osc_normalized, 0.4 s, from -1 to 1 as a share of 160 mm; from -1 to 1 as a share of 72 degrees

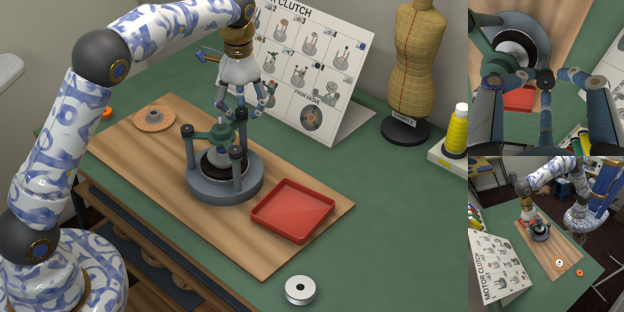R 589 0 957, 0 1 -100, 98 -20 0, 38, tips 0 -27 146, 24 14 147, -23 13 146. Base. Camera -227 -881 1872, 50 56 -66, 71 -70 -5

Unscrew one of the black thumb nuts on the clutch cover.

[-0.003, -0.004, -0.002, -0.002, 0.006, -0.651, 0.47, 0.000, 0.000, 0.000, 0.000, 0.000, 0.000, 0.000, 0.000, 0.000, 0.000, 0.000, 0.000]
